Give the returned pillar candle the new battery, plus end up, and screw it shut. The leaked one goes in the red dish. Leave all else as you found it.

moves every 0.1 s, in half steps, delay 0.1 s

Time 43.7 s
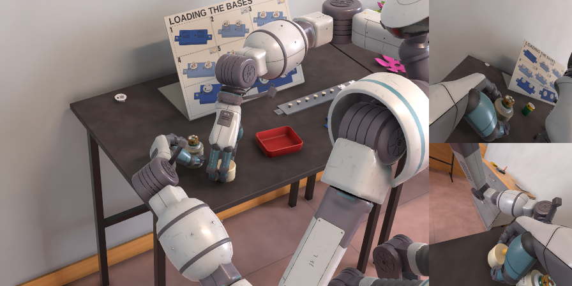C538 R514802605500600500465500406050t521522653i530593655m505590655e599750712 L493801618566550555564500423047t522475653i530408655m506407655e542823489

Rt500497500i500503500m500504500
Rt500493500i500507500m500509500
Ri500507500m500509500
Rt500496500
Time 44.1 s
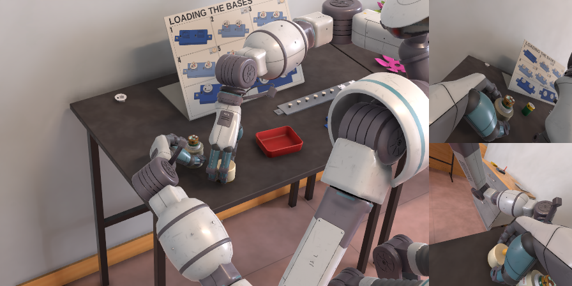C538 R514802605500600500465500406056t521519653i530596655m505594655e599750711 L493801618566550555564500423047t522475653i530408655m506407655e542823489

hold
hold
hold
Rm501500500
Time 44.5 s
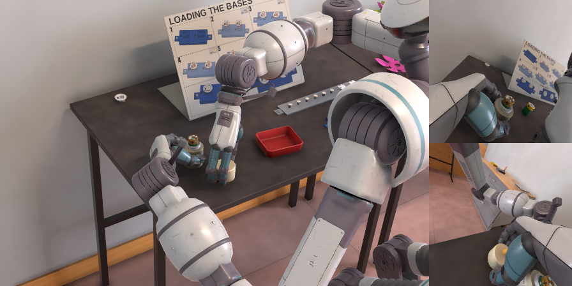C538 R514802605500600500465500406065t521515653i530601655m505601655e599750711 L493801618566550555564500423047t522475653i530408655m506407655e542823489

hold
hold
hold
R500474500
R500446500t500502500i500498500m500498500
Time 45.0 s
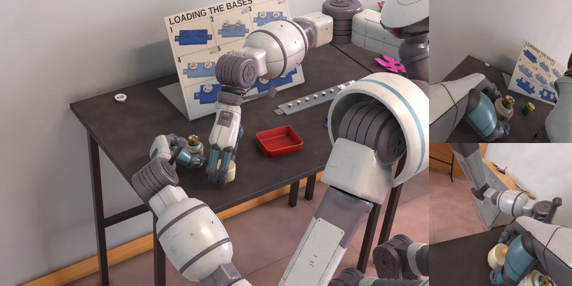C538 R514802605500600500465500406065t521515653i530601655m506601655e599750711 L493801618566550555564500423047t522475653i530408655m506407655e542823489

R498424500t500503500m500499500e495456503
R493418504t501509500i500494500m500497500e492450502
R468428522t500503500i500498500m500497500e489460497
R442446543t500504500i500495500m500495500e483476488
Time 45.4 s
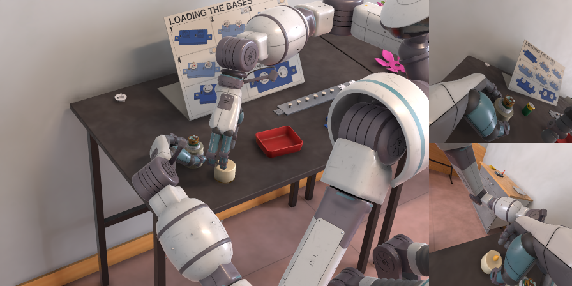C538 R514787606500600500465500406060t521518653i530598655m506599655e598742712 L493801618566550555564500423047t522475653i530408655m506407655e542823489

R423464556t500503500i500496500m500495500e480488484
R417482557i500497500m500499500e477496481
R437516544t501513498i500492499m500497499e482512484
R463544527t500501500i500498500m500497500e491524490
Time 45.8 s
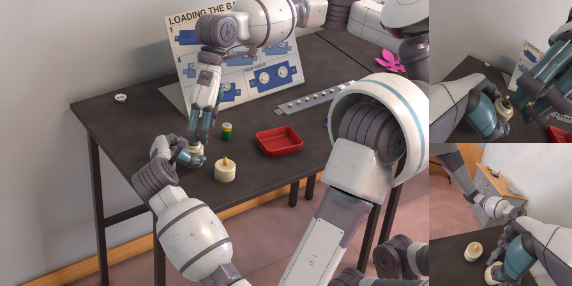C538 R499779616500600500465500406050t522523653i530593655m506594655e594739709 L493801618566550555564500423047t522475653i530408655m506407655e542823489

R484554512t499502500i500496500m500495500e499528496
R495542505t499499501m500496501e502520500
R502524500t500504500i500497500m500499500
Rt501513498i500492499m500497499
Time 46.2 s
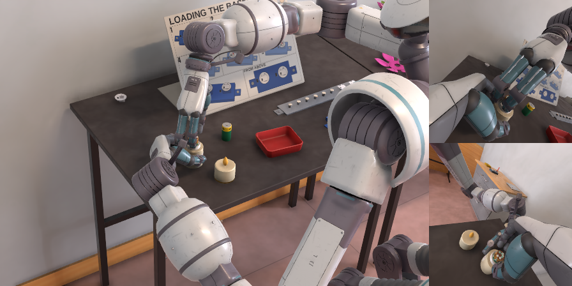C538 R494788620500600500465500406042t521527653i530589654m506590655e592744707 L493801618566550555564500423047t522475653i530408655m506407655e542823489

R500500500t500501500i499500500m500499500
Ri500500501m500498500
Rt499498501i500499500m500496500
Rt500505500i500493500m500492500
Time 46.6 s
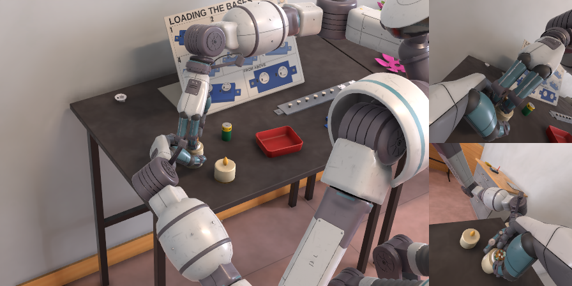C538 R494789620500600500465500406035t522532653i530586654m506588654e593744708 L493801618566550555564500423047t522475653i530408655m506407655e542823489

Rt500509500i500490500m500490500
Rt500501500i500500501m499500500
Rt500506499i500497499m500499499
Rt501514496i500492497m500497498
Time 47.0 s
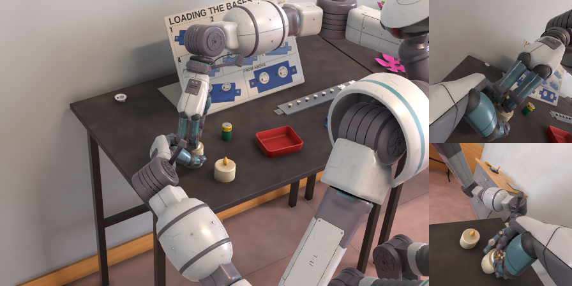C538 R494789620500600500465500406023t521537653i530579655m506581655e593744708 L493801618566550555564500423047t522475653i530408655m506407655e542823489

Rt503526492i500482494m500490497
Rt502520494i500485496m500492498
Rt502513496i499489497m500495499
hold
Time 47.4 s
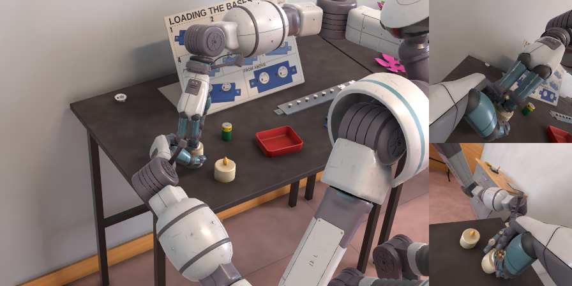C538 R494789620500600500465500406016t522542652i531577654m506579654e593744708 L493801618566550555564500423047t522475653i530408655m506407655e542823489

hold
Rt502514496
hold
hold
